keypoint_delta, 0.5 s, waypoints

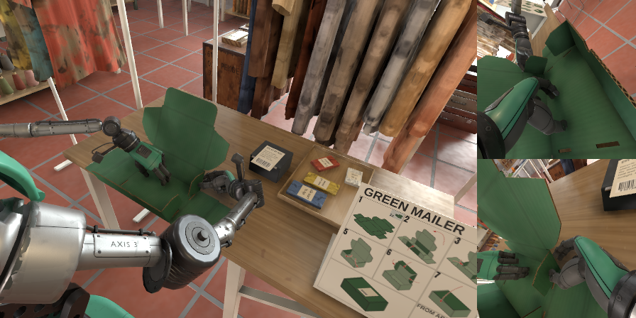R -66 668 630, -90 41 13, 28 32 90, 27, tips 15 30 122, 23 72 125, 6 73 124, -10 40 63, -21 39 57. L -232 696 665, 9 98 16, -92 2 38, 56, tips 13 -11 124, 22 -82 125, 6 -82 125, -9 -41 65, -21 -40 58. Base. Camera 714, 5 66 75, 100 -7 0

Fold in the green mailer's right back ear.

R474495489519526552508504502t502515496i500488498m500489498r500500495l500501496 L496514501504501495495501498t502499501i501499500m500500500r500500500l500500500 B500500500
